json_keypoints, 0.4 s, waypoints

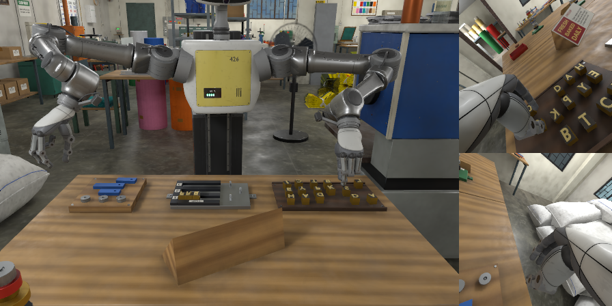R 525 -519 133, 0 0 -100, 61 -79 0, 29, tips 15 28 134, 25 73 135, 7 73 135, -11 44 72. L 605 286 62, 2 -1 -100, -97 24 -2, 13, tips 15 -30 134, 16 -72 136, 7 -47 80, -11 -43 71. Base. Camera 1478 -184 478, -93 14 -34, 15 99 0
{"right": {"points": [524.8, -519.9, 253.5, 510.0, -499.9, 133.5, 539.7, -538.7, 133.4], "thumb": [14.9, 28.0, 133.9], "index": [25.3, 73.4, 135.5], "middle": [6.6, 72.9, 134.9], "ring": [-11.0, 43.5, 71.5]}, "left": {"points": [602.6, 286.5, 181.7, 589.2, 289.7, 61.3, 621.6, 281.5, 62.1], "thumb": [15.1, -29.7, 134.2], "index": [16.3, -71.8, 135.8], "middle": [7.0, -46.9, 79.7], "ring": [-10.9, -43.5, 71.3]}, "base": [0.0, 0.0, 0.000]}

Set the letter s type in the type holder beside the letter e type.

{"right": {"points": [525.0, -520.0, 253.1, 510.1, -500.1, 133.2, 539.9, -538.9, 133.0], "thumb": [14.3, 27.6, 133.9], "index": [25.5, 73.0, 135.5], "middle": [6.9, 72.7, 135.2], "ring": [-11.0, 43.8, 71.5]}, "left": {"points": [603.7, 306.2, 179.1, 590.3, 309.3, 58.7, 622.3, 301.0, 59.5], "thumb": [15.0, -29.8, 134.2], "index": [16.1, -71.4, 135.7], "middle": [7.0, -46.6, 79.5], "ring": [-11.0, -43.5, 70.9]}, "base": [0.0, 0.1, 0.000]}
